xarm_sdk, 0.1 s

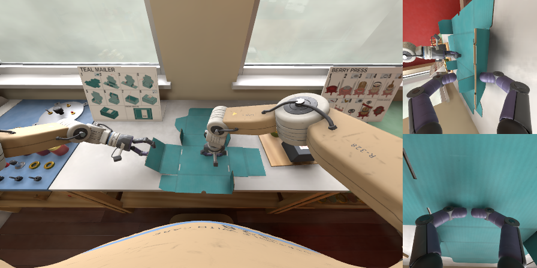R 431 -55 796, 19 -1 -98, 3 100 0, 6, tips 0 -13 124, 0 10 125. L 410 215 879, -3 -88 -48, 1 48 -88, 40, tips 0 25 128, 0 -31 131. Base. Head 0 52. Camera 92 3 1403, 62 0 -79, 0 -100 0
right.set_servo_cartesian([430.7, -54.6, 796.3, -179.8, 11.2, 178.5])
right.set_gripper_position(40)
right.move_thumb(0.0, -12.9, 124.4)
right.move_index(0.0, 9.6, 124.7)
left.set_servo_cartesian([409.7, 215.1, 878.9, -118.4, -0.4, 178.3])
left.set_gripper_position(270)
left.move_thumb(0.0, 25.4, 127.9)
left.move_index(0.0, -31.3, 130.9)
base.move(0.0, 0.0, 0.0)
head.move(0.0, 51.6)

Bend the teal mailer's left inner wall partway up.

right.set_servo_cartesian([428.1, -54.5, 787.4, -179.9, 11.0, 178.6])
right.set_gripper_position(116)
right.move_thumb(0.0, -17.6, 130.0)
right.move_index(0.0, 16.5, 130.2)
left.set_servo_cartesian([410.1, 202.9, 859.3, -118.6, -0.2, 178.3])
left.set_gripper_position(301)
left.move_thumb(0.0, 30.4, 130.9)
left.move_index(0.0, -31.3, 130.8)
base.move(0.0, 0.1, 0.0)
head.move(0.2, 51.5)
